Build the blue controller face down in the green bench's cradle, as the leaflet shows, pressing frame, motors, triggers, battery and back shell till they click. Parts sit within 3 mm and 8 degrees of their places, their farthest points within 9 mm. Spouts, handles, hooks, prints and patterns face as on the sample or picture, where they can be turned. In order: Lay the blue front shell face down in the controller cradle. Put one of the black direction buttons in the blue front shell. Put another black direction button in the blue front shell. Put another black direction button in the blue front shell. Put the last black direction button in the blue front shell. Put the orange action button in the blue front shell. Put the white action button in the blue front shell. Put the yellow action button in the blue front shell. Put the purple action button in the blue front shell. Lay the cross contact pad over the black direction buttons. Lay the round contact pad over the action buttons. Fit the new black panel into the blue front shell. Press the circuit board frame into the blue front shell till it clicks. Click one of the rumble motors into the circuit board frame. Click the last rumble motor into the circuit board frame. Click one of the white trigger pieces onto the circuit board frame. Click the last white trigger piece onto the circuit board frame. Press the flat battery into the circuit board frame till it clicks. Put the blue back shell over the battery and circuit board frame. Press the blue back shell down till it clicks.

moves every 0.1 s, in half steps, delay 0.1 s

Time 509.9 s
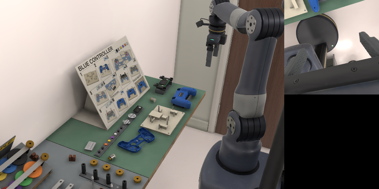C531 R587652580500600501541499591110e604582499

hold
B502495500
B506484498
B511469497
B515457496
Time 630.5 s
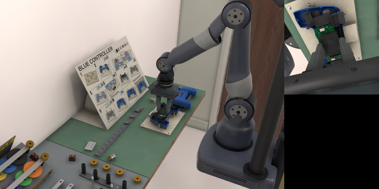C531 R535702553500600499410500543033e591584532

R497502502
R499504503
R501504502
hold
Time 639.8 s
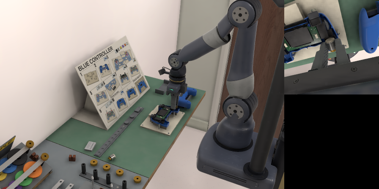C531 R548703563500600500544500590018e597583533

R500512500
R500510500
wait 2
R500504500
R500500500500500500510
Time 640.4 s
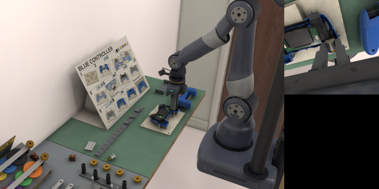C531 R548703563500600500544500590018e596583533

R500498500500500500507
hold
hold
hold
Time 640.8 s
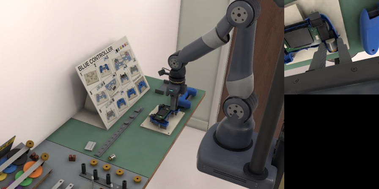C531 R548703563500600500544500590025e596583533

hold
R503488501
R499476498500502500500
R486468483500512500500
R467464461500528500500
R444476433500548500500
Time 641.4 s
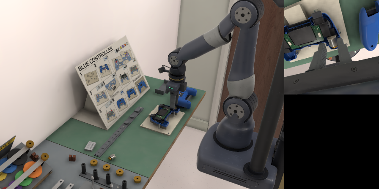C531 R547699562500600500548500588025e599582531

R425490411500564500500
R418498402500570500500
R414500399500572500500
R414502399500574500500
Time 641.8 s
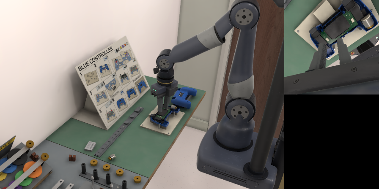C531 R532695544500600501580500560025e594583529

R413502397498574501507
R416500398499572503500
R415500396499574503500
R414502399498574501500
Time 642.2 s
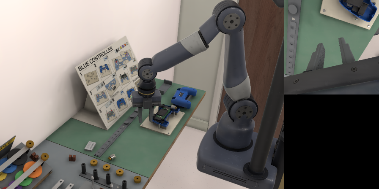C531 R513695522500600501600500509032e580586524

R414502399498574501500
R418502402501572502500
R422504406501568502500
R437518428498556501500
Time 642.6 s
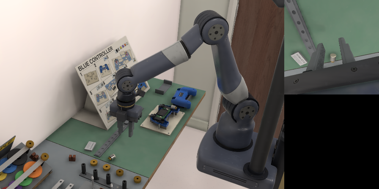C531 R494696499500600501589500455032e564593515

R455532447498540501500
R474534469498524501500
R491526489499510503500
R499514498
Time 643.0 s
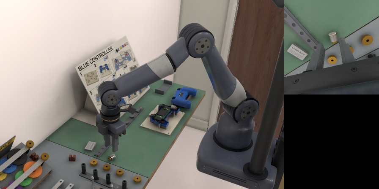C531 R484701487501600500571500429032e554602508

hold
hold
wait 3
R504498503
hold
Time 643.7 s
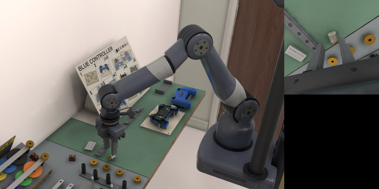C531 R483703486500600500570500428032e553602508

hold
hold
R506516499500496500500
R512532498500494500500
R511534499
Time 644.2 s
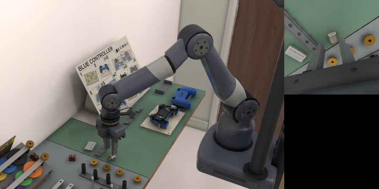C531 R484704486500600500571500429032e553602508

R504524500
R501514502
R501506502
hold
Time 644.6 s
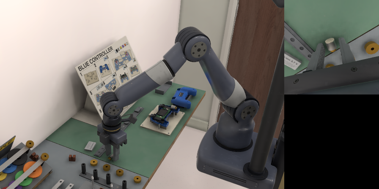C531 R485710486500600500572500430032e551604507

hold
R503498501500500500477
hold
hold
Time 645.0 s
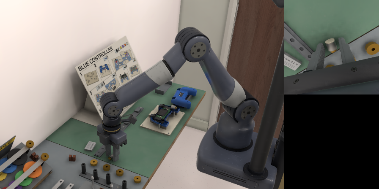C531 R485711486500600500572500430027e551604507

hold
hold
hold
R501488502
R501474502
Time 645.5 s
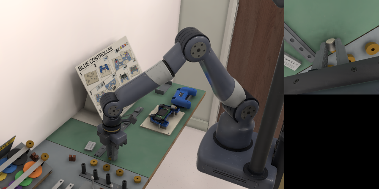C531 R485710486500600500572500430018e551604507

R504454503500498500500
R509438509500490500500
R532432533500466500500
R558440559499440498500
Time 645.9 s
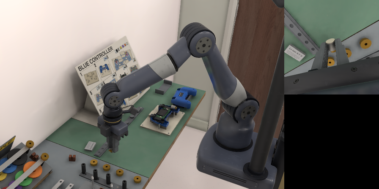C531 R486700488500600500576500435018e555600509

R574464575499424498500
R581488583500414500500
R583500584500412500500
R584502586499410498500
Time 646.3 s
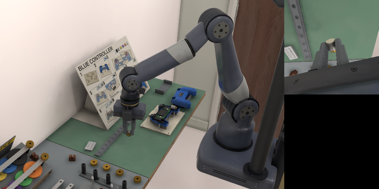C531 R502694504499600500599501489018e570590517

R583502584499410498500
R582502585500412500500
R581502583500412500500
R575502577502416499500
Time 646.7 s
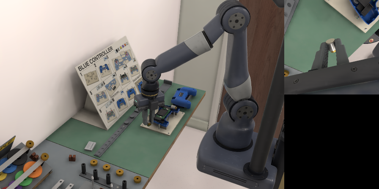C531 R520695522499600499585501553018e585585524

R563502563502432499500
R552500551502446499500
R535500538500460500500
R523500524500474500500
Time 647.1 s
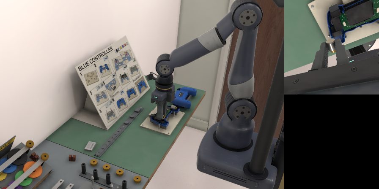C531 R533695535499600500551500586018e596582527

R511500512500488500500
hold
hold
hold
hold
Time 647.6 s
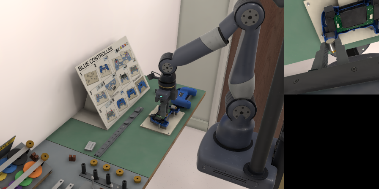C531 R535695537499600500544501590018e599582527

hold
R500500500
hold
R500500500
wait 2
R500514500500502500500
R500530500500504500500
R500530500
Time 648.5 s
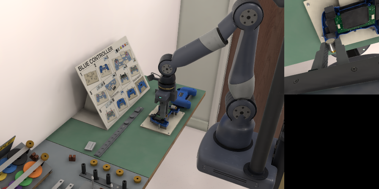C531 R535697537499600500545500589018e597582527

R500522500500502500500
R501514502
R499510503
R498510501
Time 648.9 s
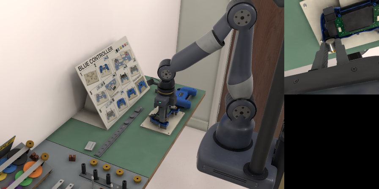C531 R535702537500600500546500589018e593583528

R500512500
R503508501
hold
hold
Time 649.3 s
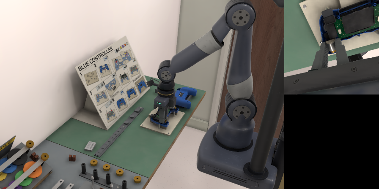C531 R534703537499600500546500589018e591583528

R503502501
R503498501499500498510
R503498501499500498507
R500498500
R500498500
hold
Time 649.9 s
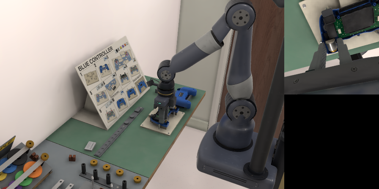C531 R535703537500600500546500589025e592583528

hold
R501488502
R500478504
R500468521
R501464543498498501500
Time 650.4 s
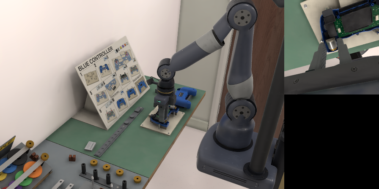C531 R534701538500600500546500589025e593583528

R501474580497498502500
R500488610497498502500
R500496624497496502500
R500498628497496502500
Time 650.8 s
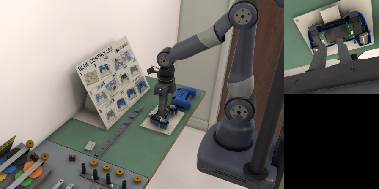C531 R534695553499600498545503589025e595583531

R500498628497496502500
R500498628497496502500
R499500626497496502500
R499500629497496502500
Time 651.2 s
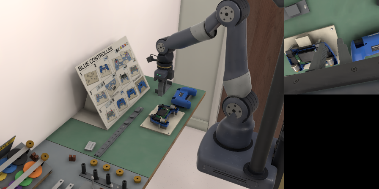C531 R534694581497600494542507591025e588585542

R499498626497496502500
R500498628497496502500
R499500626497496502500
R496500624497496502500
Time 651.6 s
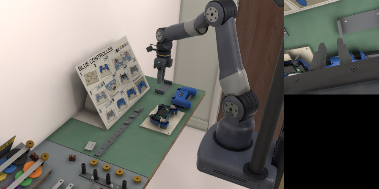C531 R534694609496599490539511591025e581592559

R477500618497496502500
R451504610498496501500
R425508588500496500500
R411512561
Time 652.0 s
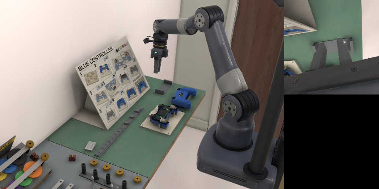C531 R529694635495599486536514592025e574606577

R418522541501498502500
R439528527501498502497
R462528514
R484524504
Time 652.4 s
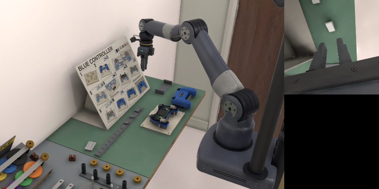C531 R512699646495599486534515593022e563623587

R498512501
hold
hold
hold
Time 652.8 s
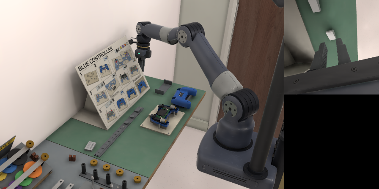C531 R510702647495599486534514593022e562626588

hold
R501498497
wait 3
R496520497
R489540497
R491542496
R498530497
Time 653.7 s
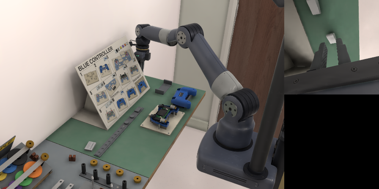C531 R509707647495599486534514593022e561628589

R501518497
R502508499
hold
hold
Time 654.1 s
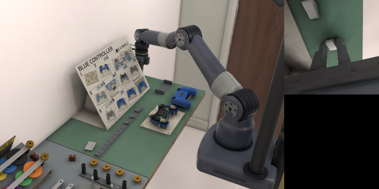C531 R508711646495599486534514593022e560630590

R502496499500500500485
hold
hold
hold
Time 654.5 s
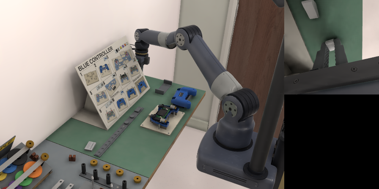C531 R508711647495599486534514593014e560630590

hold
hold
R502488499
R502474499
R503452498
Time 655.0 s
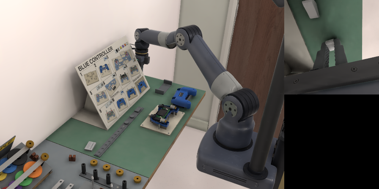C531 R508710647495599486534514593014e560630590

R510436494
R541428479
R575436463500502500500
R597458444500506500500
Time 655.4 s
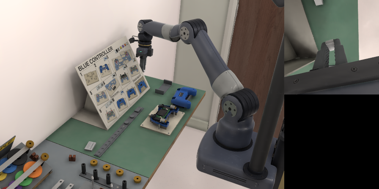C531 R514697644495599487534514593014e564621586

R600486428502506499500
R575498405503504498500
R545500383504506495500
R521500369506506494500
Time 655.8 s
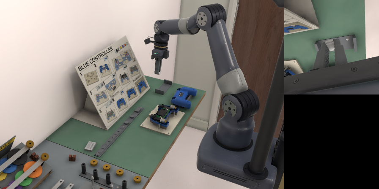C531 R532694626495599489538512592014e577601572

R508502370505504497500
R502502368505504497500
R501500371505506497500
R502500373507506496500
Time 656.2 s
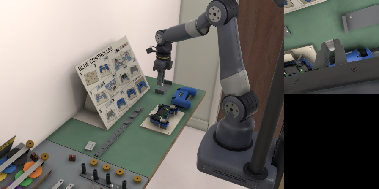C531 R534694598497600495542506591014e583590553

R502500380505504497500
R502500401503504496500
R502500421503504496500
R499500445
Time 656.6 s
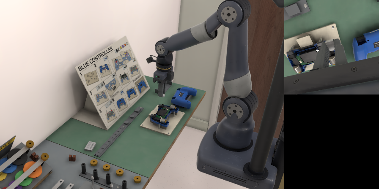C531 R534694573499600499545501589014e589584538

R499500466500500500500
R500500484500500500500
hold
hold
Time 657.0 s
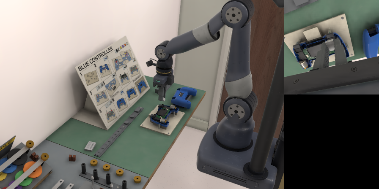C531 R534694567500600500546500589014e592584535

hold
hold
hold
R501500502
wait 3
R501514502515502494500
R501526502529502486500
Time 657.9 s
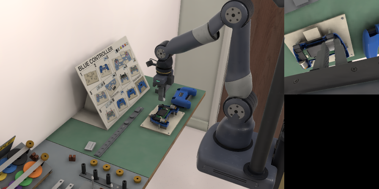C531 R534695567500600500546500589014e591584535

R500526500521500488500
R502518499507500496500
R502510499
R500504496498500501500
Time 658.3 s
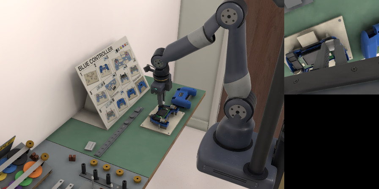C531 R534700567507599513546485587014e586585535

R501502497484500509500
R503502501474500515500
R502506503481500511500
R501512502493500504500
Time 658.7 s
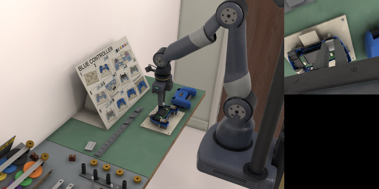C531 R534701567501600503547497588014e588585536

R501512502
hold
hold
R501506502
R501500502
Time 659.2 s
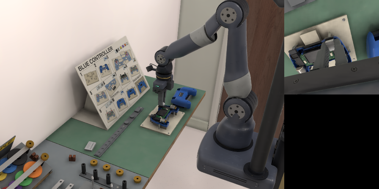C531 R534701567500600499547501588014e588585537

R501498502
hold
hold
R500486500
R500474500
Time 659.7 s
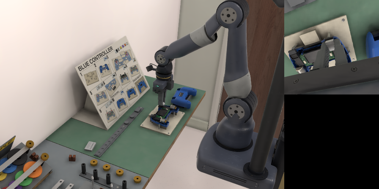C531 R534701567500600500547500588014e588585537

R502472499
R502476499
hold
R501496502
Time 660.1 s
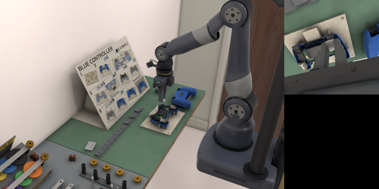C531 R534695567500600500547500588014e591584535

hold
hold
R496512500514494492500
R492524502527490487500
